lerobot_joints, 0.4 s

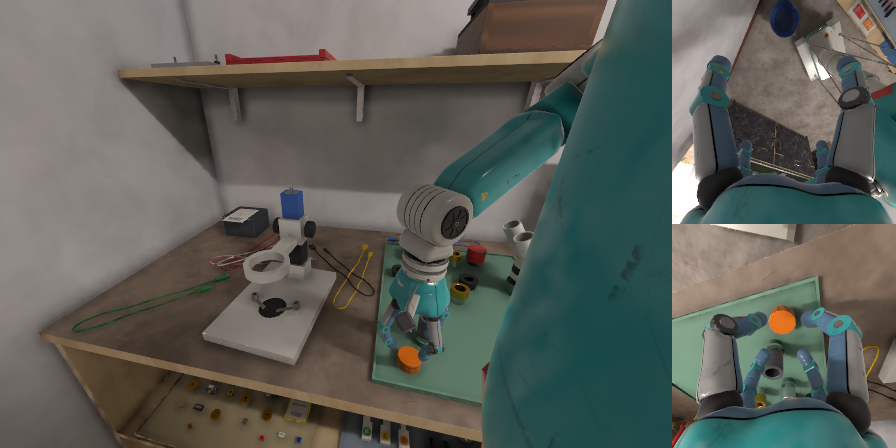R joints 15 84 -62 133 -130 62 -82, 211 -379 73, 0 1 -100, 81 -59 -1, 52, tips 0 -33 123, 33 0 123, 0 32 123, -33 0 123. L joints 99 76 -57 102 -60 115 -16, 373 303 546, -5 0 -100, 28 -96 -2, 126, tips 0 73 123, 73 0 123, 0 -73 123, -73 0 123. Torso joints 594. Base. Head -53 24. Camera 132 -73 402, 55 -73 -41, -80 -61 0
{"right_j1.pos": 14.6, "right_j2.pos": 83.5, "right_j3.pos": -61.7, "right_j4.pos": 133.0, "right_j5.pos": -130.5, "right_j6.pos": 61.5, "right_j7.pos": -81.8, "right_grip.pos": 41, "right_thumb_x.pos": 0.0, "right_thumb_y.pos": -32.7, "right_thumb_z.pos": 123.1, "right_index_x.pos": 32.8, "right_index_y.pos": 0.0, "right_index_z.pos": 123.3, "right_middle_x.pos": 0.0, "right_middle_y.pos": 32.4, "right_middle_z.pos": 123.0, "right_ring_x.pos": -32.6, "right_ring_y.pos": 0.0, "right_ring_z.pos": 123.0, "left_j1.pos": 99.0, "left_j2.pos": 75.6, "left_j3.pos": -57.3, "left_j4.pos": 102.4, "left_j5.pos": -60.0, "left_j6.pos": 115.4, "left_j7.pos": -16.0, "left_grip.pos": 100, "left_thumb_x.pos": 0.0, "left_thumb_y.pos": 72.7, "left_thumb_z.pos": 123.1, "left_index_x.pos": 72.8, "left_index_y.pos": 0.0, "left_index_z.pos": 123.1, "left_middle_x.pos": 0.0, "left_middle_y.pos": -72.8, "left_middle_z.pos": 123.1, "left_ring_x.pos": -72.8, "left_ring_y.pos": 0.0, "left_ring_z.pos": 123.1, "t1.pos": 593.7, "forward.pos": 0.0, "left.pos": 0.0, "turn_left.pos": 0.0, "pan.pos": -52.7, "tilt.pos": 24.1}

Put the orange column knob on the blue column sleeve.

{"right_j1.pos": 14.3, "right_j2.pos": 83.1, "right_j3.pos": -61.9, "right_j4.pos": 132.5, "right_j5.pos": -131.0, "right_j6.pos": 61.4, "right_j7.pos": -81.7, "right_grip.pos": 41, "right_thumb_x.pos": 0.0, "right_thumb_y.pos": -32.3, "right_thumb_z.pos": 123.1, "right_index_x.pos": 32.7, "right_index_y.pos": 0.0, "right_index_z.pos": 123.5, "right_middle_x.pos": 0.0, "right_middle_y.pos": 32.5, "right_middle_z.pos": 122.9, "right_ring_x.pos": -32.7, "right_ring_y.pos": 0.0, "right_ring_z.pos": 123.0, "left_j1.pos": 99.0, "left_j2.pos": 75.6, "left_j3.pos": -57.3, "left_j4.pos": 102.4, "left_j5.pos": -60.0, "left_j6.pos": 115.4, "left_j7.pos": -16.0, "left_grip.pos": 100, "left_thumb_x.pos": 0.0, "left_thumb_y.pos": 72.7, "left_thumb_z.pos": 123.1, "left_index_x.pos": 72.8, "left_index_y.pos": 0.0, "left_index_z.pos": 123.1, "left_middle_x.pos": 0.0, "left_middle_y.pos": -72.8, "left_middle_z.pos": 123.1, "left_ring_x.pos": -72.8, "left_ring_y.pos": 0.0, "left_ring_z.pos": 123.1, "t1.pos": 593.7, "forward.pos": 0.1, "left.pos": -0.1, "turn_left.pos": 0.0, "pan.pos": -52.7, "tilt.pos": 24.1}
